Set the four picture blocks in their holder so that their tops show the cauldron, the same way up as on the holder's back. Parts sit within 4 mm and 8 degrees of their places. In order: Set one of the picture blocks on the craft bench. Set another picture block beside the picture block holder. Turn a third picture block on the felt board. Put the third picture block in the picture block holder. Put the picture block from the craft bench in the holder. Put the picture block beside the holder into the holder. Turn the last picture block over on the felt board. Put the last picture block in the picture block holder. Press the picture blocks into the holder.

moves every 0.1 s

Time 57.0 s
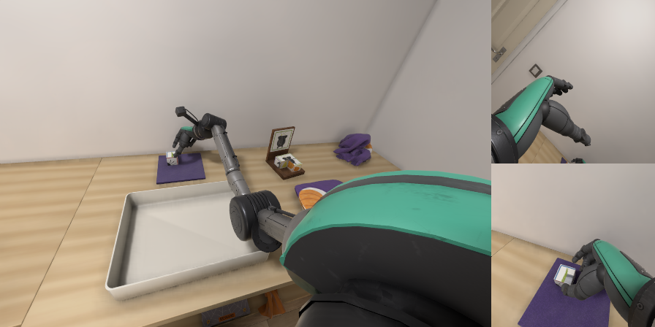C536 R444605403446582480466500594032t514515625i515579625m506543574r490540566l479539560e513582314 L372485268545497589588520457096t515512623i521394624m504394625r487393622l472396602e395561168 E452531

R497516498501500500500t500504500i500497500
R498515498t500506500i500492500
R499510499i500490500
R500505500t500505500i500495500
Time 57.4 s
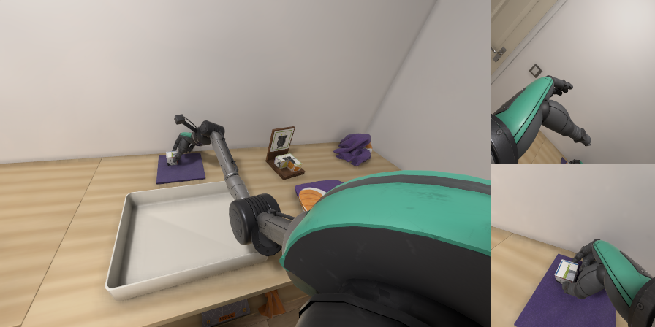C536 R443611402446582481466500594024t515519625i515573625m506543574r490540566l479539560e513584313 L372485268545497589588520457096t515512623i521394624m504394625r487393622l472396602e395561168 E452531

Rt500501500i501500500
Rt501508498i501492498m500500499r500500499l500500499
Rt501516496i502483496m500500497r500500497l500500497
Rt502523494i503477494l501500497
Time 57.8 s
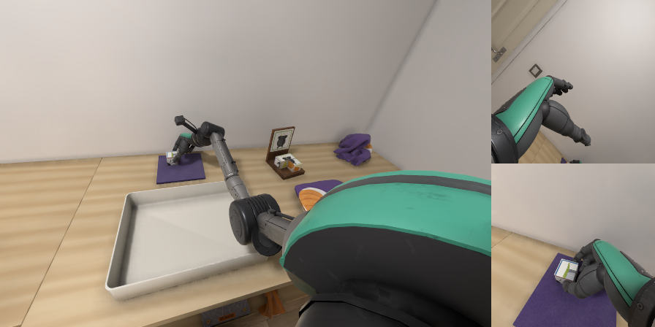C536 R443611402446582481466500594021t515521624i515571625m506543573r490540565l478539558e513584313 L373485268545497589588520457096t515512623i521394624m504394625r487393622l472396602e395561168 E452531

R500497500t501519495i502481495m500500497r500500497
R500493499t501518496i502482496m500500497r500500497l501501498
R500486500t502516496i502484496m500500497l501500498
R500479500t502515497i502485497m500500497r500500497l500500498
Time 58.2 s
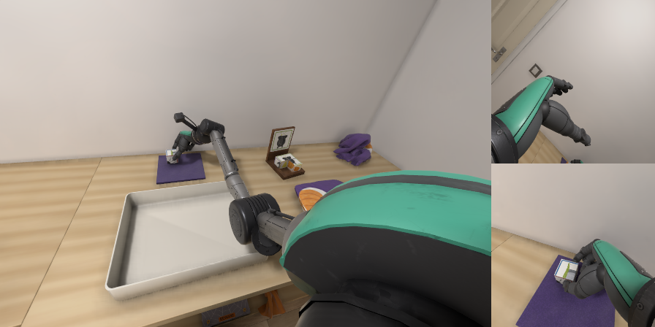C536 R443608402446582481466499594021t515522624i515571625m506543569r490540561l479540555e513584313 L373485268545497589588520457096t515512623i521394624m504394625r487393622l472396602e395561168 E452531

R500469500500501500500t502514497m500500497l500500498
R500460499500503500500i501486497m500500497r500501497l500500498e493494502
R501452499500508500500t501513498m500500497l500501498
R501448498500513500500m500500497r500501498l500501498
